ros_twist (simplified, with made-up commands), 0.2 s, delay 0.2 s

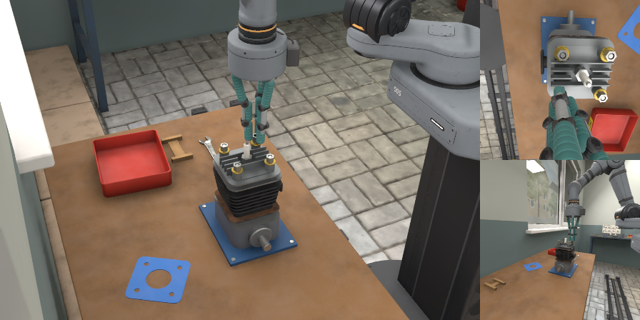R 478 -12 200, 0 0 -100, 72 70 0, 12. Base. Camera 863 844 852, -30 -74 -61, -92 38 0

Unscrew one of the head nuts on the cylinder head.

twist: {linear: {x: 0.000, y: 0.000, z: 0.000}, angular: {x: 0.00, y: 0.00, z: 0.00}}
gripper: {position: 0.027}
cmd_vel: {linear: {x: 0.000, y: 0.000}, angular: {z: 0.00}}
